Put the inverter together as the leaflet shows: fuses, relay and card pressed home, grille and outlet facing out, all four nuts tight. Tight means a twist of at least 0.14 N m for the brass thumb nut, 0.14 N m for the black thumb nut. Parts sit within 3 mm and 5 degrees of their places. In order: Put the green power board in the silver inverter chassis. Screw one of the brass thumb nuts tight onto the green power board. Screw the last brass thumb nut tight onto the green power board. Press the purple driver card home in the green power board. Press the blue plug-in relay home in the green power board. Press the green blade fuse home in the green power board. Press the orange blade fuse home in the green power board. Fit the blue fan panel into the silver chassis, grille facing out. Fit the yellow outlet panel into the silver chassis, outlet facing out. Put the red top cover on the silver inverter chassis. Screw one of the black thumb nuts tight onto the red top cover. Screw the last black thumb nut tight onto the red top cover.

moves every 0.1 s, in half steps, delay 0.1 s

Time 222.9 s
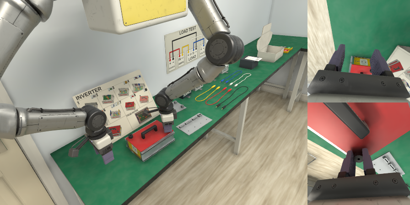C531 R502656441500600500491500600019e555553414 L439637386501600500437500577060e391546337

hold
hold
hold
hold
R500500500500462500500e529514533
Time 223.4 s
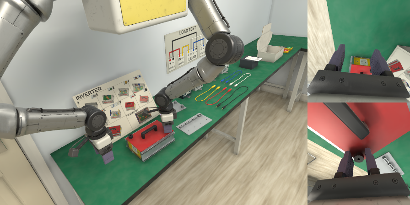C531 R502655441500600500490500600029e555553414 L439637386501600500437500577060e391546337

R500500500500420500500
R501502504500396500500e558534583
R500500500500386500500
R500500500500380500500e546536603
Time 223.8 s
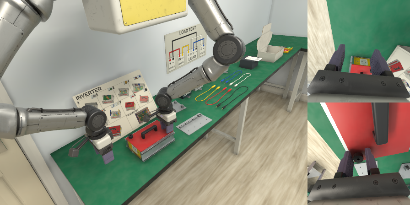C531 R502655441500600500436500577029e563557425 L439637386501600500437500577060e391546337

R500500500500380500500
R500502502500380500500
R500500500498380500500e512530606
R500500500498382500500
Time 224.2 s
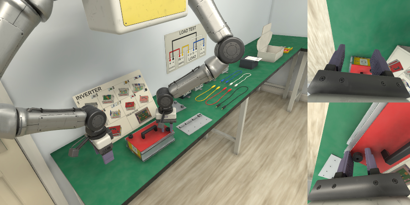C531 R502655441500600501400500497029e570564447 L439637386501600500437500577060e391546337

R500500502498382500500
R500500498498380500500e483522595
R500500500500380500500
R498502502500380500500
